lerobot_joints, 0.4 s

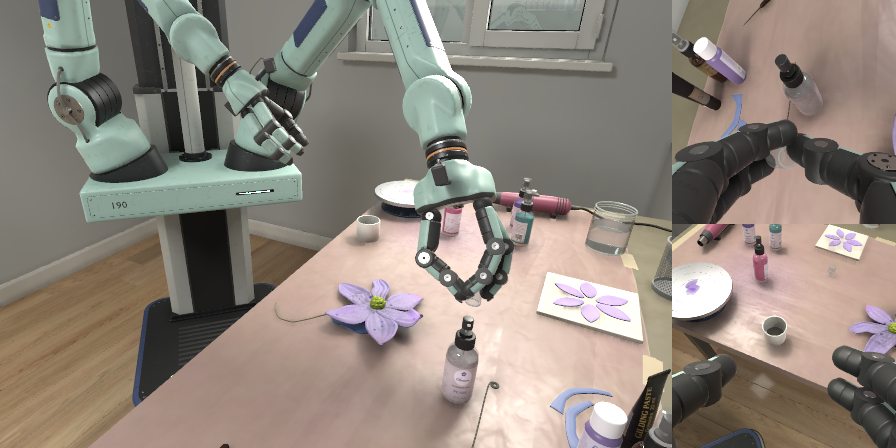R joints -64 22 -12 136 144 6 -72, 357 199 962, 29 63 -72, 91 -42 0, 79, tips 0 -52 176, 15 50 178, -15 50 178. L joints 6 38 -7 92 0 11 28, 798 340 863, 63 -8 -77, -52 -79 -34, 0, tips 0 14 175, 15 2 173, -15 -19 178. Torso joints 413. Camera 1217 9 1180, -87 28 -41, 31 95 1
{"right_j1.pos": -63.7, "right_j2.pos": 22.0, "right_j3.pos": -12.5, "right_j4.pos": 135.9, "right_j5.pos": 144.3, "right_j6.pos": 6.2, "right_j7.pos": -72.0, "right_grip.pos": 52, "right_thumb_x.pos": 0.0, "right_thumb_y.pos": -51.7, "right_thumb_z.pos": 176.2, "right_index_x.pos": 15.2, "right_index_y.pos": 50.4, "right_index_z.pos": 177.9, "right_middle_x.pos": -15.2, "right_middle_y.pos": 50.0, "right_middle_z.pos": 177.9, "left_j1.pos": 6.0, "left_j2.pos": 37.6, "left_j3.pos": -7.4, "left_j4.pos": 92.0, "left_j5.pos": -0.3, "left_j6.pos": 11.1, "left_j7.pos": 28.0, "left_grip.pos": 0, "left_thumb_x.pos": 0.0, "left_thumb_y.pos": 13.6, "left_thumb_z.pos": 174.6, "left_index_x.pos": 15.2, "left_index_y.pos": 1.7, "left_index_z.pos": 173.0, "left_middle_x.pos": -15.2, "left_middle_y.pos": -18.7, "left_middle_z.pos": 178.1, "t1.pos": 413.5}

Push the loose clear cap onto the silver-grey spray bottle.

{"right_j1.pos": -63.6, "right_j2.pos": 21.8, "right_j3.pos": -12.4, "right_j4.pos": 135.9, "right_j5.pos": 144.3, "right_j6.pos": 6.1, "right_j7.pos": -71.9, "right_grip.pos": 53, "right_thumb_x.pos": 0.0, "right_thumb_y.pos": -52.0, "right_thumb_z.pos": 176.2, "right_index_x.pos": 15.2, "right_index_y.pos": 50.7, "right_index_z.pos": 177.9, "right_middle_x.pos": -15.2, "right_middle_y.pos": 50.9, "right_middle_z.pos": 178.0, "left_j1.pos": -16.3, "left_j2.pos": 39.0, "left_j3.pos": -29.6, "left_j4.pos": 94.9, "left_j5.pos": 3.1, "left_j6.pos": 8.7, "left_j7.pos": 43.3, "left_grip.pos": 0, "left_thumb_x.pos": 0.0, "left_thumb_y.pos": -3.5, "left_thumb_z.pos": 166.5, "left_index_x.pos": 15.2, "left_index_y.pos": 5.7, "left_index_z.pos": 170.5, "left_middle_x.pos": -15.2, "left_middle_y.pos": 2.4, "left_middle_z.pos": 169.0, "t1.pos": 412.8}
